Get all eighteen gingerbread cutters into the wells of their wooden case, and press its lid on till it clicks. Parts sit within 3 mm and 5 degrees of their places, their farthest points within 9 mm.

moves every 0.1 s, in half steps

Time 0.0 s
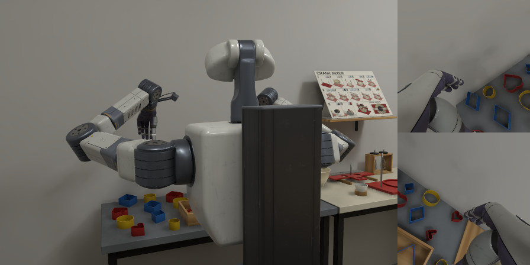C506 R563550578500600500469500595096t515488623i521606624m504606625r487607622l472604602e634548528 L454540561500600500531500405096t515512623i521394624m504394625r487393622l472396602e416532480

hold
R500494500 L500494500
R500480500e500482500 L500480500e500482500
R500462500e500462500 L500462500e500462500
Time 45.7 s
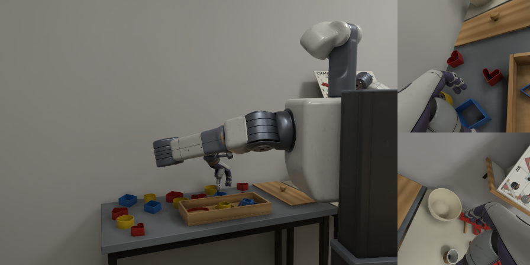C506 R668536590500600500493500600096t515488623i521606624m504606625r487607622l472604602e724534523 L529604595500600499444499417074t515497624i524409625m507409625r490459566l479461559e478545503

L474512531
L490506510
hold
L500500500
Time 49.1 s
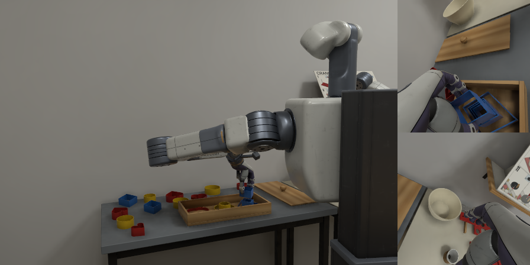C506 R668536590500600500493500600096t515488623i521606624m504606625r487607622l472604602e724534523 L554599564499600500443500418049t515487624i524423625m507422625r490458556l478459551e473544495

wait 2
L500500500
hold
L500502500
L500510500
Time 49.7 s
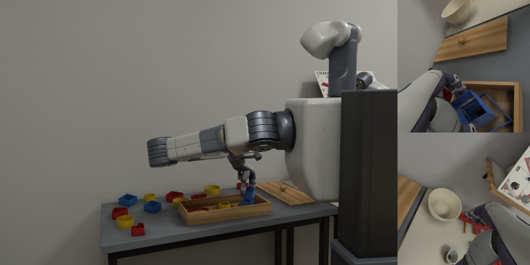C506 R668536590500600500493500600096t515488623i521606624m504606625r487607622l472604602e724534523 L555599563500600500443500418049t515487624i524423625m507422625r490458556l478459551e473544495

L499520502
L499530502
L500536500
L500536500
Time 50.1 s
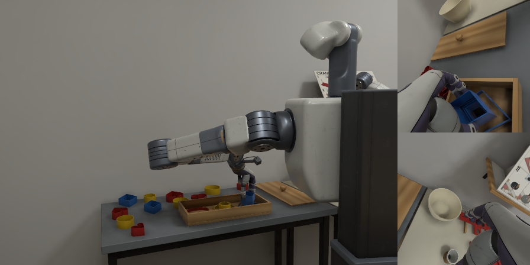C506 R668536590500600500493500600096t515488623i521606624m504606625r487607622l472604602e724534523 L555604563500600500443499418049t515487624i524423625m507422625r490458556l478459551e474546495

L500532500
L500526500
L500522500
L500514500
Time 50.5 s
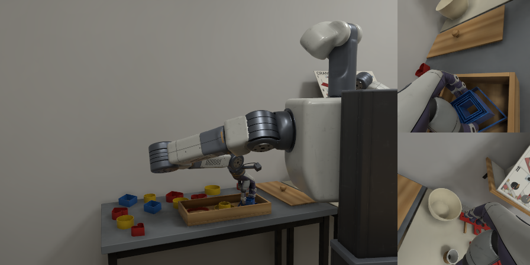C506 R668536590500600500493500600096t515488623i521606624m504606625r487607622l472604602e724534523 L555610563500600500443499418049t515487624i524423625m507422625r490458556l478459551e475549495

L500508500
L500504500
hold
hold
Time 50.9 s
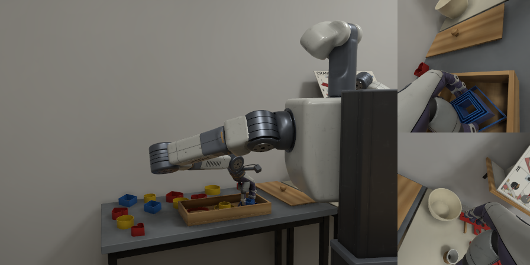C506 R668536590500600500493500600096t515488623i521606624m504606625r487607622l472604602e724534523 L555611563500600500443500418051t515488624i524422625m507422625r490457556l478458551e475549495

Lt500493500i500504500m500503500r500499500l500499500
L500502500t500498500i500501500m500501500l500499500
Lt500501500i500499500m500499500r500501500l500501500
L500500500t500503500i500497500m500497500r500501500l500501500
L500498500t500505500i500495500m500495500
L500496500i500494500m500494500r500500503l501502502
L500486500t500502500r500501504l501501505
L500474500r500501507
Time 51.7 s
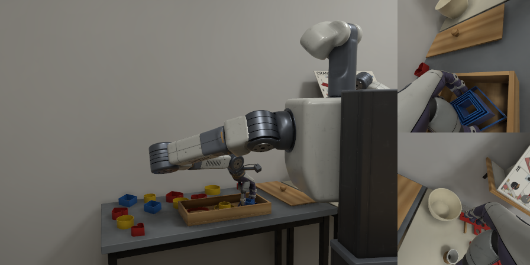C506 R668536590500600500493500600096t515488623i521606624m504606625r487607622l472604602e724534523 L555610563500600500443499418062t515492624i524416625m507415625r490459559l478461554e475549495

L499456502t500499500l500500503
L499448509r500500504l500500502
L497456532r500500502l500500502
L497472561500498500500r500500502e517488539
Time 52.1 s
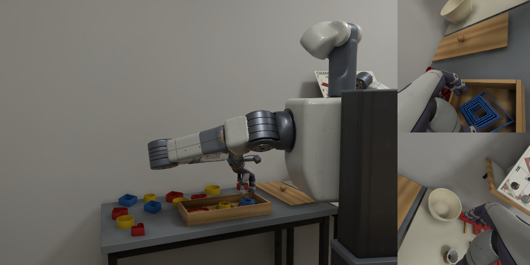C506 R668536590500600500493500600096t515488623i521606624m504606625r487607622l472604602e724534523 L554601565500600500443500418061t515492624i524415625m507415625r490460565l478461557e474546496

L496494594l501500502
L494512615500496500500
L494522618
L494522608
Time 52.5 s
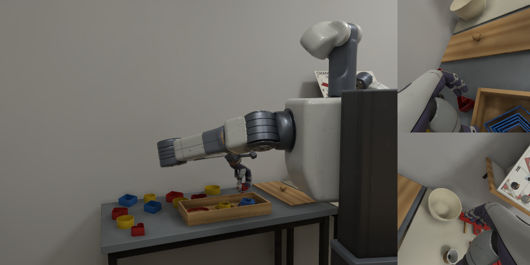C506 R668536590500600500493500600096t515488623i521606624m504606625r487607622l472604602e724534523 L553602586500600499445499417061t515491624i524415625m507415625r490460566l479461559e482547508

L496518573503498499500
L498512542
L499506516502498501500
L499502504
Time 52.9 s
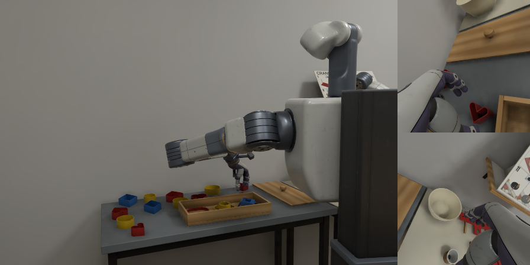C506 R668536590500600500493500600096t515488623i521606624m504606625r487607622l472604602e724534523 L553605597500600500446500416061t515491624i524415625m507415625r490460566l479461559e487549514

hold
hold
L500512500t500495500i500505500m500505500
L499526502
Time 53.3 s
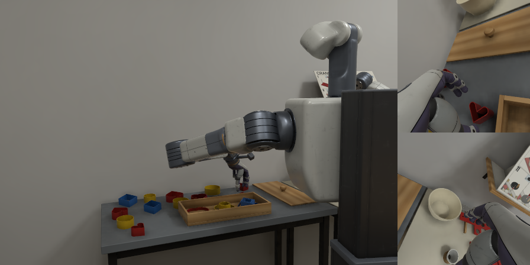C506 R668536590500600500493500600096t515488623i521606624m504606625r487607622l472604602e724534523 L553606597499600500446500416057t515489624i524418625m507417625r490460566l479461559e487549514

L499538502t500495500i500505500m500505500
L499540502t500496500i500505500m500505500
L500532500t500496500i500505500m500505500
L501520498t500496500i500505500m500505500
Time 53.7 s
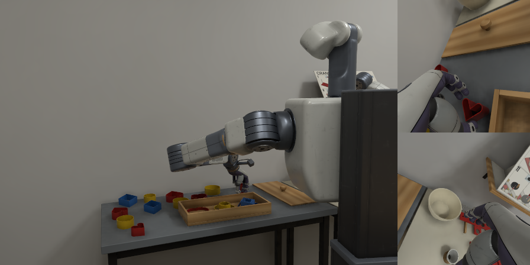C506 R668536590500600500493500600096t515488623i521606624m504606625r487607622l472604602e724534523 L553613597500600500446500416045t515484624i524424625m507424625r490460566l479461559e488552514

L501510498t500496500i500505500m500505500e500500500
L500506500t500496500i500505500m500505500e499496502
Lt500496500i500505500m500505500
Lt500496500i500505500m500505500
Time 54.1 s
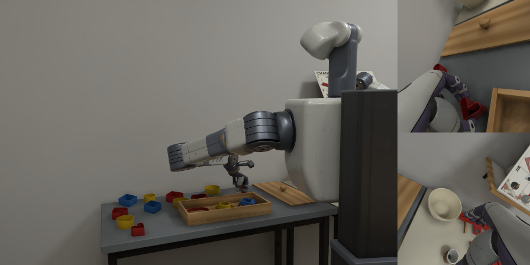C506 R668536590500600500493500600096t515488623i521606624m504606625r487607622l472604602e724534523 L553614597499600500446500416035t515480624i524430625m507430625r490460566l479461559e488552514

Lt500496500i500505500m500505500
Lt500501500i499500500m500505500
Lt500496499i499501499m500501499
L500494500t501491498i499503499m500502499r500500498l500500498
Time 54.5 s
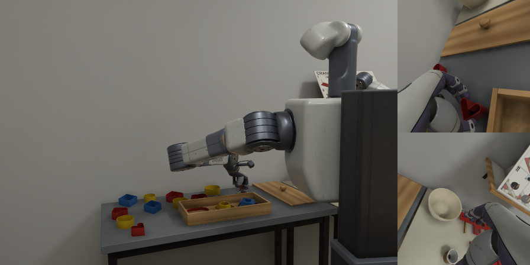C506 R668536590500600500493500600096t515488623i521606624m504606625r487607622l472604602e724534523 L553614597499600500446500416033t515480624i523431625m507432625r490460566l479461559e488552514

L500480500t500491499i500502500m500500499r500500497
L498458499t500493499i500503500m499502499l500500497
L498438496500498500500r500500497
L487428486500486500500i499505499m500504499r500500497l501499498
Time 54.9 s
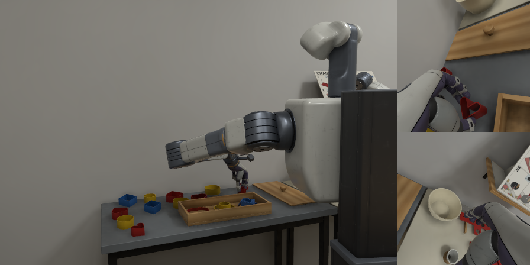C506 R668536590500600500493500600096t515488623i521606624m504606625r487607622l472604602e724534523 L552605597500600500447500415032t515478624i524431626m506431625r490460562l479460556e487550514

L466430469500468500500r500500497l501499498
L443446446498448499500r500499497l500499498
L422468427498430499500t501493499l500500498
L409490413498418499500t501492499r500499498l500500498
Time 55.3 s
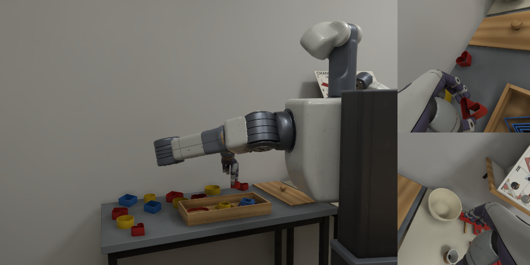C506 R668536590500600500493500600096t515488623i521606624m504606625r487607622l472604602e724534523 L540596585500600500483500401031t515478624i524431626m506432625r490459559l479459553e478545504

L404498410500412500500r500499498l500499498e456484423
L406502408499412502500i500505499e463480431
L406504408499410502500r500499498l500499499
L404508407497410501500
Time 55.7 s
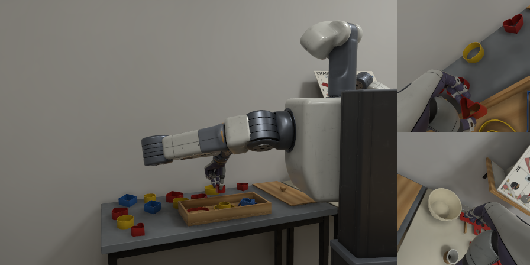C506 R668536590500600500493500600096t515488623i521606624m504606625r487607622l472604602e724534523 L521596567500600501543501410031t515478624i524431626m506432625r490458557l478458552e470542489

L404512410497412501500
L408514412497416501500
L415514419497422501500
L431514435497436501500
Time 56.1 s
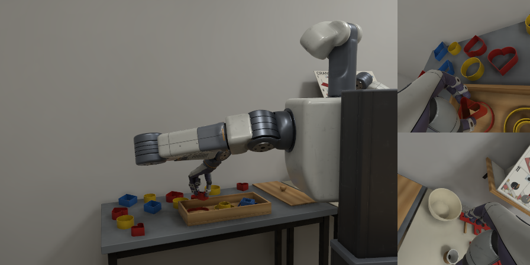C506 R668536590500600500493500600096t515488623i521606624m504606625r487607622l472604602e724534523 L503598550500600501585500447031t515478624i524431626m506432625r490458556l478458551e466539478

L458510459497460501500
L479508478497478501500
hold
hold
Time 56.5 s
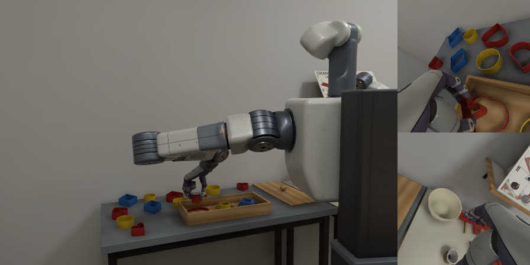C506 R668536590500600500493500600096t515488623i521606624m504606625r487607622l472604602e724534523 L499599546500600500591500459031t515478624i524431626m506432625r490458556l478458551e466538475

hold
hold
L502510501500498500500
L503520502500496500500
L502532501500496500500
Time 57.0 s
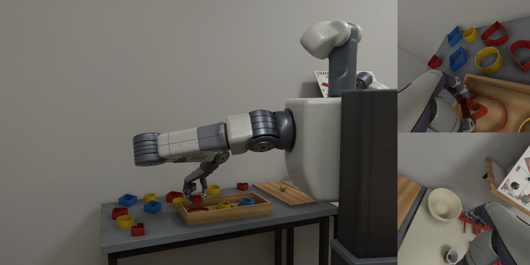C506 R668536590500600500493500600096t515488623i521606624m504606625r487607622l472604602e724534523 L499601546500600500592500461031t515478624i524431626m506432625r490458556l478458551e466539476

L502536501
L500536500
L501534498
L501528498
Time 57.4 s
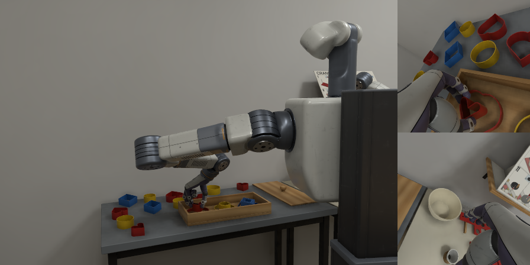C506 R668536590500600500493500600096t515488623i521606624m504606625r487607622l472604602e724534523 L500609546500600499592500461031t515478624i524431626m506432625r490458556l478458551e467541477

L500520500
L499514502
L500508500
hold
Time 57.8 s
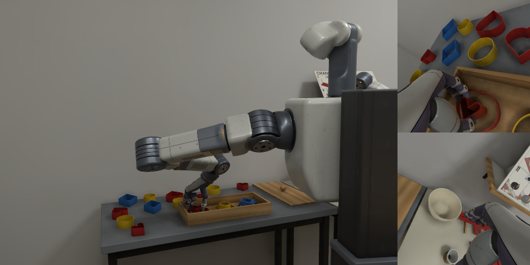C506 R668536590500600500493500600096t515488623i521606624m504606625r487607622l472604602e724534523 L500611546500600500592500461031t515478624i524431626m506432625r490458556l478458551e467543478

hold
L500502500t501494499i499504499m500502499r499499499
Lt500498500i500501500m500501500r500499500
Lt500501500i500499500m500499500r500501500
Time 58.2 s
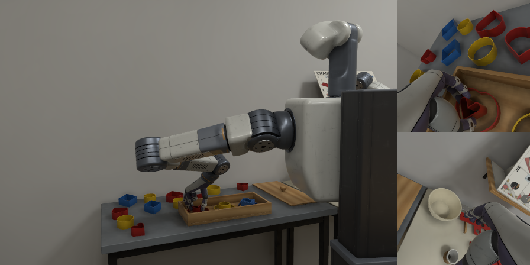C506 R668536590500600500493500600096t515488623i521606624m504606625r487607622l472604602e724534523 L500611546500600500592500461032t515479625i525431626m506432625r490457556l478458551e467543478

L500498500t500503500i500497500m500497500r500501500
Lt500505500i500495500m500495500
L500496500t500516500i500482500m500482500r500501504l501502502
L500486500t500514500i499483500m500483500l500501502
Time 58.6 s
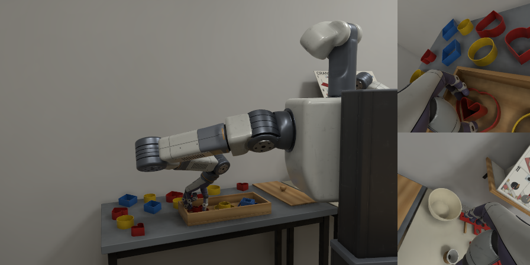C506 R668536590500600500493500600096t515488623i521606624m504606625r487607622l472604602e724534523 L500611546500600500592500461055t515489625i525419626m506420625r490459558l479459553e467543478

L498474499t500509500i499489500r500501507l500502505e497482501
L497458498l500500504
L492450494500498500500r500500504l500500502
L473452479500490500500r500500502l500500502
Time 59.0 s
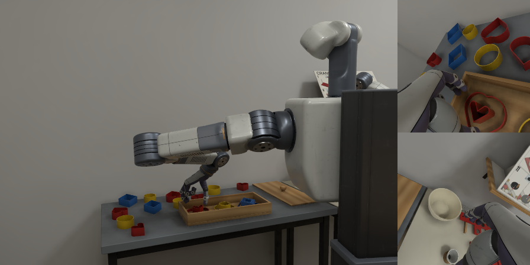C506 R668536590500600500493500600096t515488623i521606624m504606625r487607622l472604602e724534523 L499602545500600500592500462067t515494625i524412626m506412625r490460564l478460557e466539476

L446464462500480500500r500500502
L416480439500468500500
L396494426500462500500l501500501
L385502416500458500500l501500501
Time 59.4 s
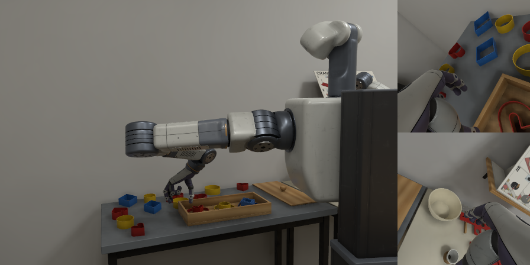C506 R668536590500600500493500600096t515488623i521606624m504606625r487607622l472604602e724534523 L481599533500600500599500483067t515494625i524412626m506412625r490460566l479460558e464529463

L384508415500456500500
L382514414500456500500l500501501
L384520418500458500500
L393522423500460500500
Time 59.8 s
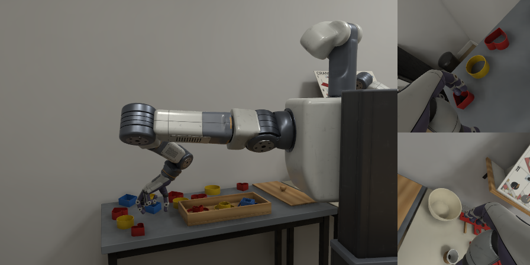C506 R668536590500600500493500600096t515488623i521606624m504606625r487607622l472604602e724534523 L458602516500600500599499513067t515494625i524412626m506412625r490460566l479461559e465517448

L404520431500464500500e509478462
L434516452499476502500e505490482
L463510472499486502500e502496489
L485506490
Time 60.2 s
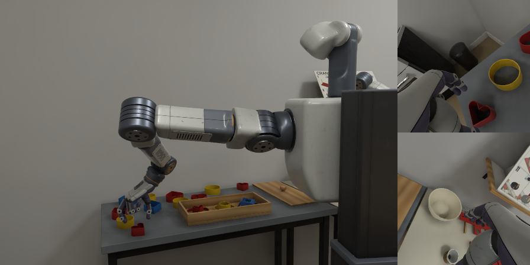C506 R668536590500600500493500600096t515488623i521606624m504606625r487607622l472604602e724534523 L446605507500600500596500529067t515494625i524412626m506412625r490460566l479461559e466513443

hold
hold
hold
L502512501t500497499i500503499m500505500
L504526501500502500500
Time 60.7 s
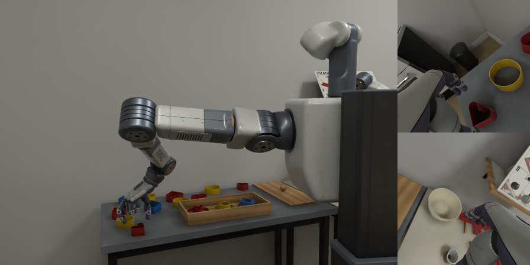C506 R668536590500600500493500600096t515488623i521606624m504606625r487607622l472604602e724534523 L446606507500600500596500529065t515493625i524413626m506413625r490460566l479461559e466514444

L504536501t500496500i500504500m500505500
L502538501t500494500i500506500m500505500
L500532500m500505500
L500522500t500496500i500505500m500505500
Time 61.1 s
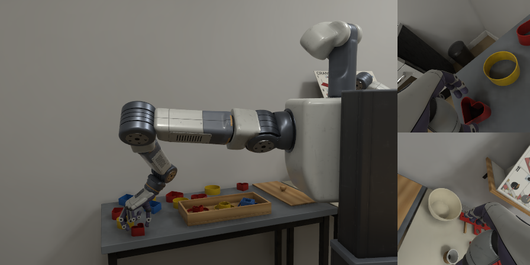C506 R668536590500600500493500600096t515488623i521606624m504606625r487607622l472604602e724534523 L446613507500600500596500528052t515487624i524420625m506420625r490460566l479461559e465516447

L500510500t500496500i500505500m500505500
L500504500t500496500i500505500m500505500
Lt500496500i500505500m500505500
Lt500496500i500505500m500505500
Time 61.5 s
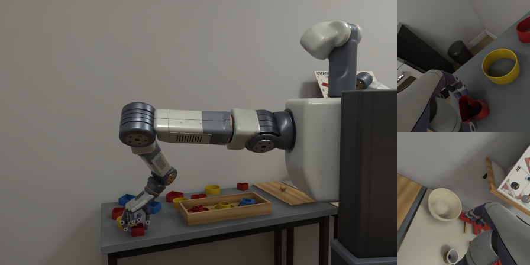C506 R668536590500600500493500600096t515488623i521606624m504606625r487607622l472604602e724534523 L446614507500600500596500528043t515484624i524425625m506426625r490460566l479461559e465517447

Lt500501500i500499500m500505500
Lt500498500i500501500m500501500
Lt500492499i500503499m500501499r500500498l500499499
L500494500t501489499m500502499r500500497l501500497
L500480500t501491499l501499497
